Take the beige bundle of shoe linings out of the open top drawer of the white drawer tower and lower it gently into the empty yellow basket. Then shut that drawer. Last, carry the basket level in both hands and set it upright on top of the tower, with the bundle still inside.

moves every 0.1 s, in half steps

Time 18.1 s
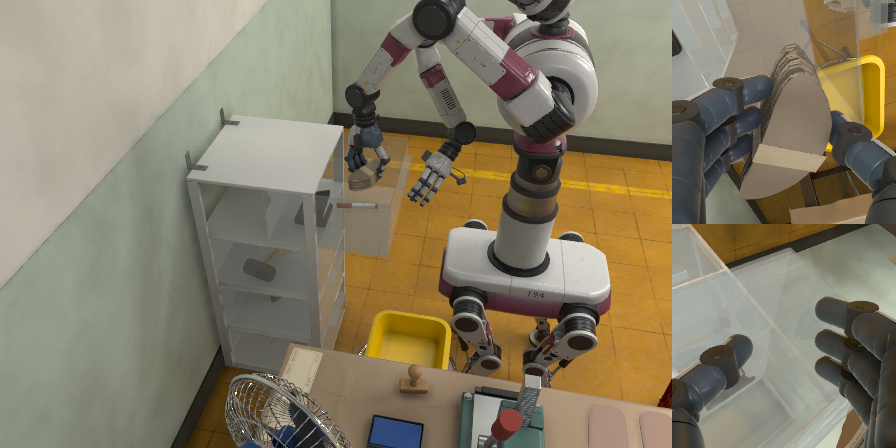C539 R558767618441564450506442419042t500470645i523529647m500529647r477529647e561664679 L522737610509599492583488446037t500533645i523484646m500478647r477472647e558615585

L533438417496496499500
L534462405494498501500
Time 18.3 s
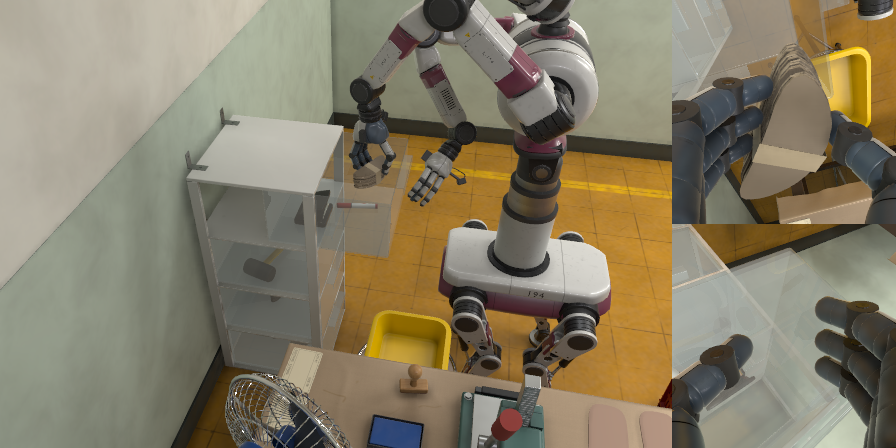C539 R558767618441564450506442419042t500470645i523529647m500529647r477529647e561664679 L526728600509599491585488448037t500533645i523484646m500478647r477472647e563608579

L533486399
L531516398496500499500
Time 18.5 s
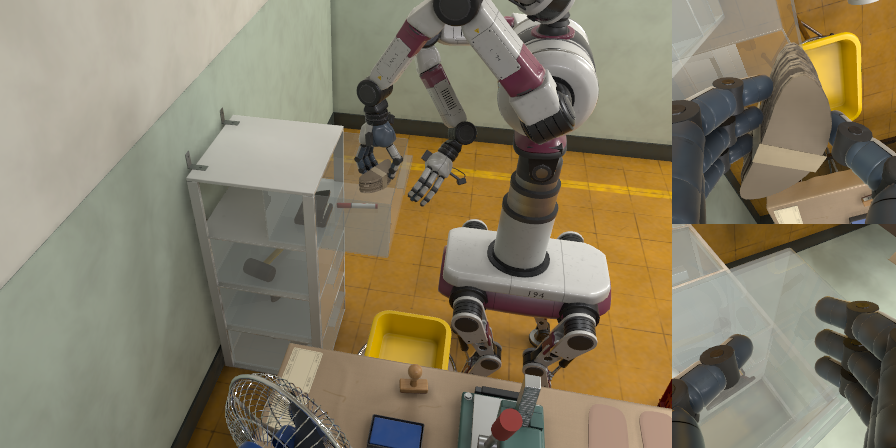C539 R558767618441564450506442419042t500470645i523529647m500529647r477529647e561664679 L529727589508599490585488449037t500533645i523484646m500478647r477472647e566604574

L528538402496500499500
L527554408
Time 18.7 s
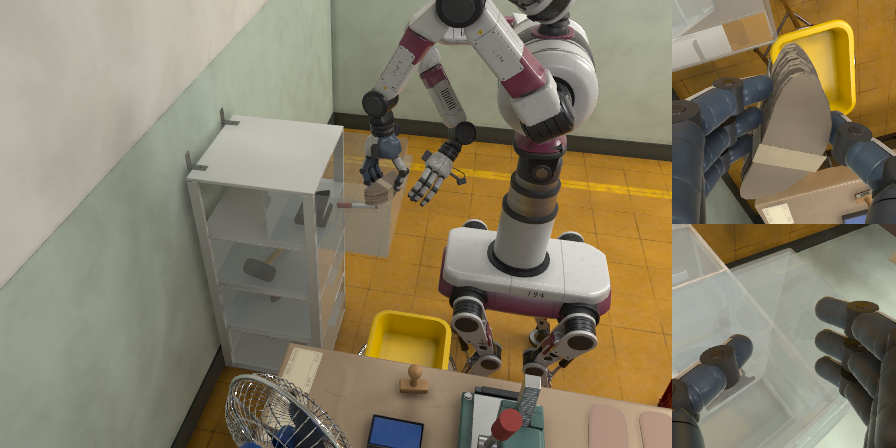C539 R558767618441564450506442419042t500470645i523529647m500529647r477529647e561664679 L532729582509599490585487449037t500533645i523484646m500478647r477472647e565604570

L524562411496498501500
L524570415
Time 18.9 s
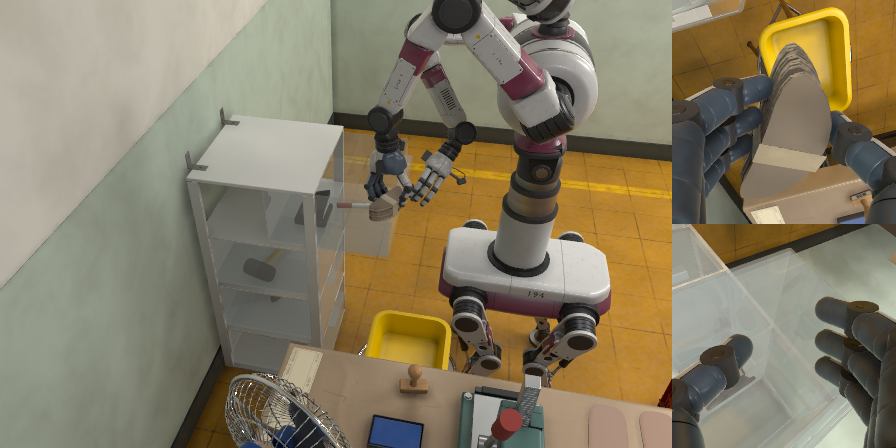C539 R558767618441564450506442419042t500470645i523529647m500529647r477529647e561664679 L535737570509599488585487450037t500533645i523484646m500478647r477472647e562607567

L521574419
L520578424498500502500
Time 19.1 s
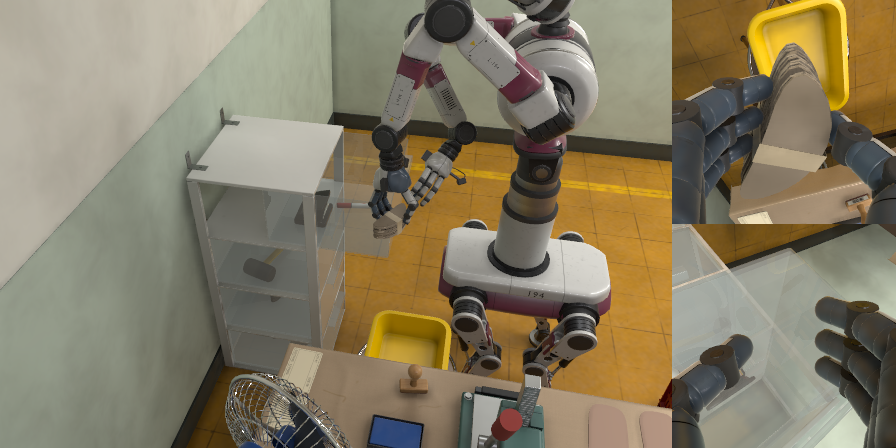C539 R558767618441564450506442419042t500470645i523529647m500529647r477529647e561664679 L537744561508599488586487450037t500533645i523484646m500478647r477472647e557611565

L521582427497498504500
L520586433
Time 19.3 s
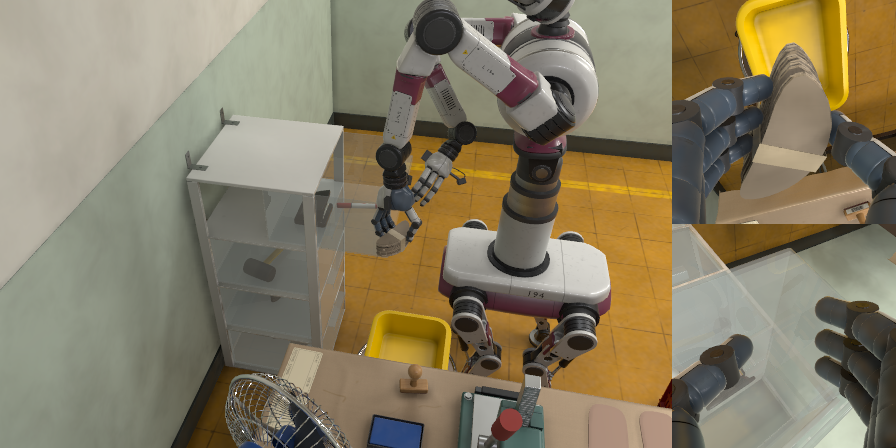C539 R558767618441564451506442419042t500470645i523529647m500529647r477529647e561664679 L539753554508599488586487451037t500533645i523484646m500478647r477472647e552618563

L519588439496498501500
L518594444495498503500
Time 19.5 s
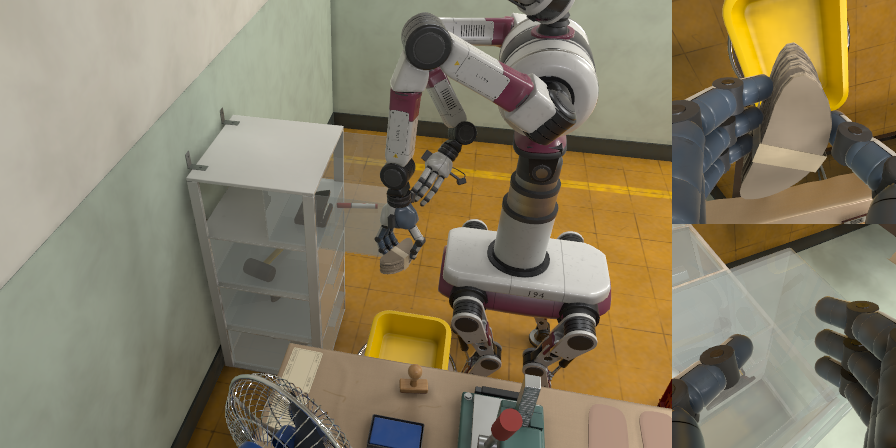C539 R558767618441564451506442419042t500470645i523529647m500529647r477529647e561664679 L541762547508599487586487451037t500533645i523484646m500478647r477472647e546626562

L517596448
L516598452497500504500
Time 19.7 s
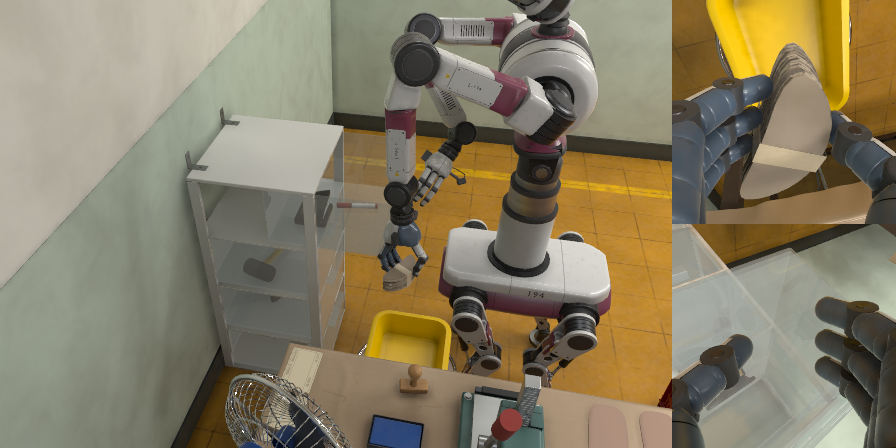C539 R558767618441564451506442419042t500470645i523529647m500529647r477529647e561664679 L543772542507599486587487452037t500533645i523484646m500478647r477472647e541636562

L516598452495500503500
L515596456
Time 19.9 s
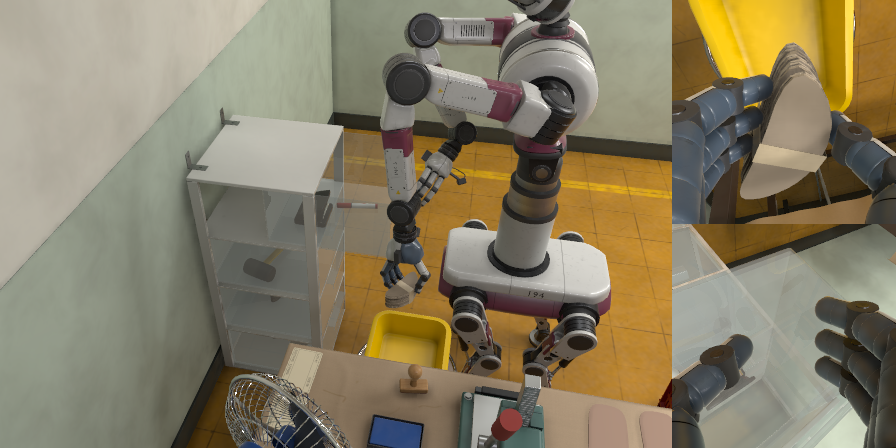C539 R558767618441564451506442419042t500470645i523529647m500529647r477529647e561664679 L545783537506599485587487452037t500533645i523484646m500478647r477472647e537647561

L512588460497498504500
L511568467
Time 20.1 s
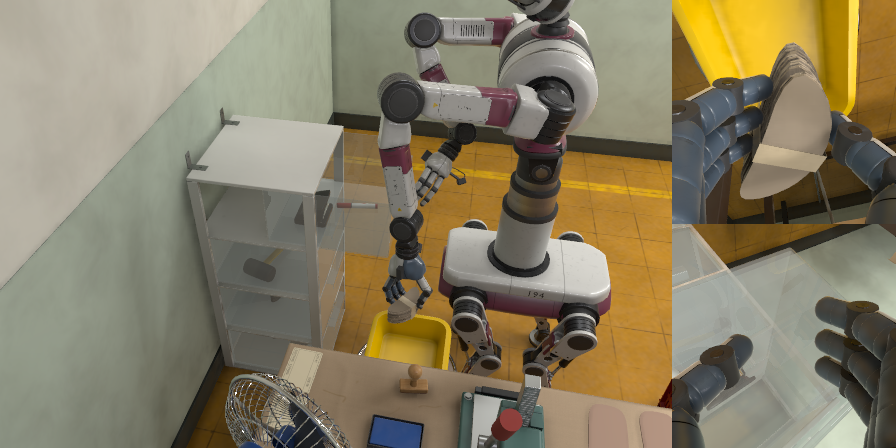C539 R558767618441564451506442419042t500470645i523529647m500529647r477529647e561664679 L546792532506599484587487453037t500533645i523484646m500478647r477472647e535658559

L508546479
L504524491
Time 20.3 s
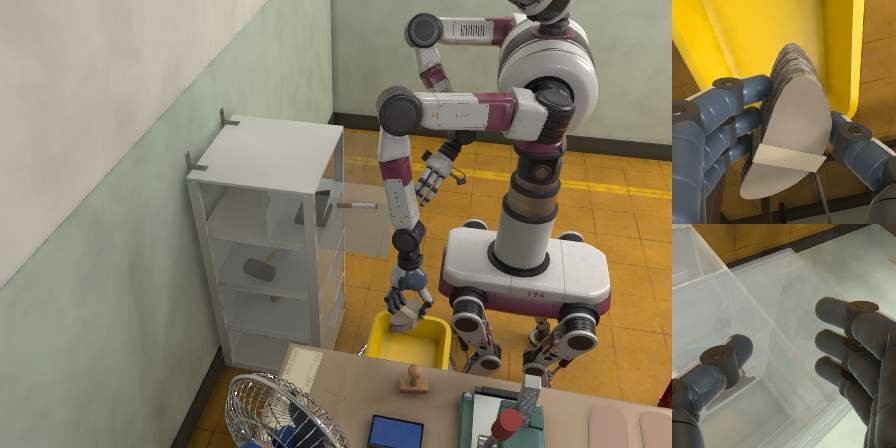C539 R558767618441564451506442419042t500470645i523529647m500529647r477529647e561664679 L547798530505599484587488453037t500533645i523484646m500478647r477472647e535664558

L503508496498500502500
L500500500
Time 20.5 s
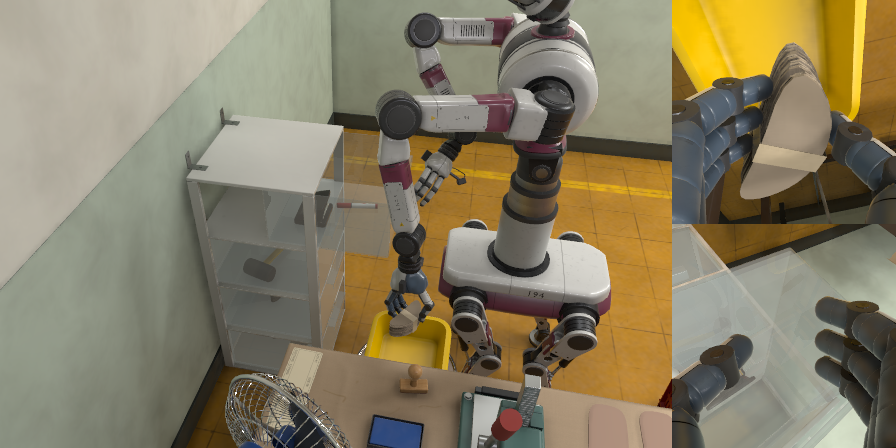C539 R558767618441564451506442419042t500470645i523529647m500529647r477529647e561664679 L547799529505598483587488453037t500533645i523484646m500478647r477472647e535665558

hold
hold
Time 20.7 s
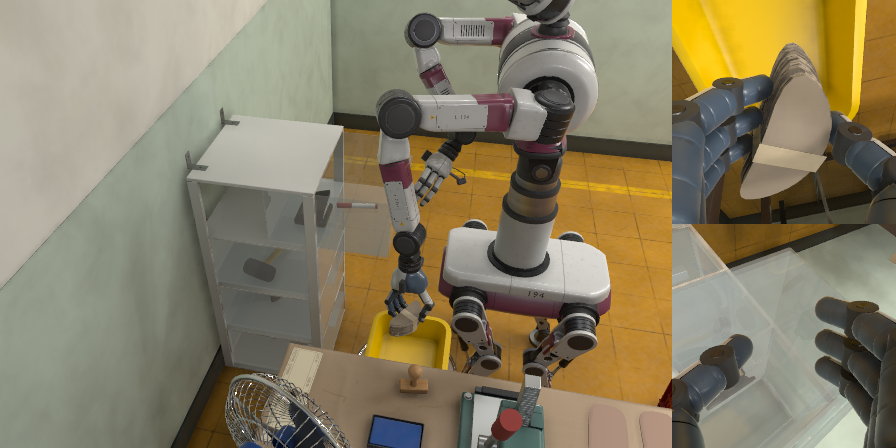C539 R558767618441564451506442419042t500470645i523529647m500529647r477529647e561664679 L547799529504598483588488453037t500533645i523484646m500478647r477472647e535665559

R500506500 L502504500t500486497i500506498r500507498
R500520500e491524502 L504520499e493522503
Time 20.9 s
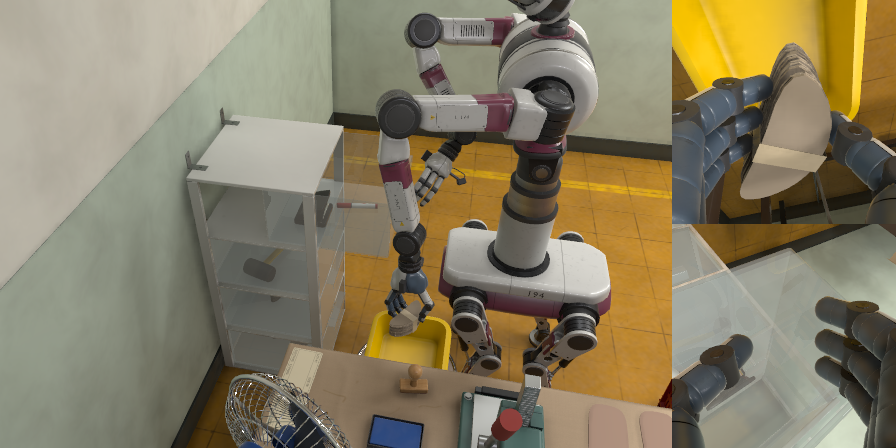C539 R558768618441564451506442419042t500470645i523529647m500529647r477529647e561665679 L547799529504598483588488453037t500533645i523484646m500478647r477472647e535665559

R502540498500500498500e483546503 L504538499500500498500e483542503
R502554498e477564501 L504552499e477556503
